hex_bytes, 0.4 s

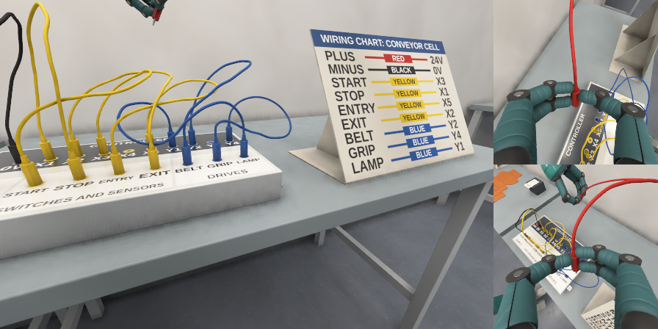R 19 -200 405, -68 67 31, 42 0 91, 5, tips 0 -13 130, 12 7 130, -12 11 131. L -178 -124 523, 51 73 45, 68 -1 -74, 6, tips 0 12 129, 12 -10 131, -12 -12 131. Base. Head 0 23. Camera 983, 0 39 92, 100 0 0

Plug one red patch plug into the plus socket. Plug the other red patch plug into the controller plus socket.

800800800800800800FFF800800800800800800800800800800800800800800800FFF8008008008008008008008008005B8BA775B800800
